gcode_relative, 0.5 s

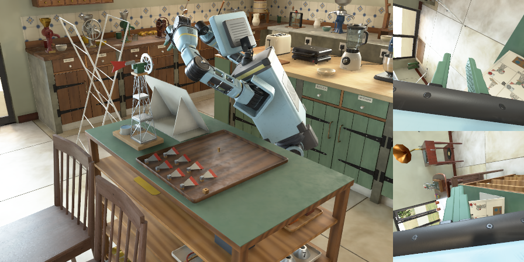R 608 -127 1236, 72 49 -50, -24 -49 -84, 0. L 577 96 1280, 57 -45 -69, -61 33 -72, 27. Base. Camera -127 2155 1692, 23 -89 -40, -97 -25 -1

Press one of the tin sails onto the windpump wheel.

M100 (base) -46.4 28.3 2.9
